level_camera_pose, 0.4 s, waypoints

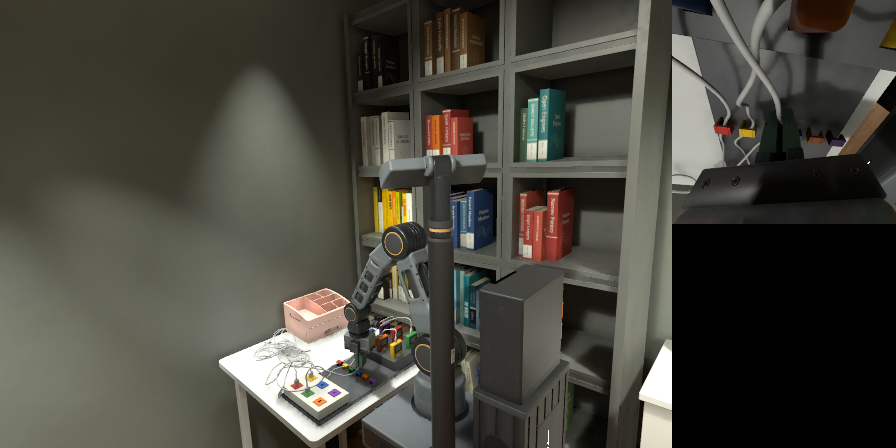R 42 709 1210, 1 100 3, 87 0 -49, 3. Base. Camera 762, -1 18 98, 100 6 0
R511677553501600503587500451003 B500500500

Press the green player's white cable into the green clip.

R511682553502600503588500452004
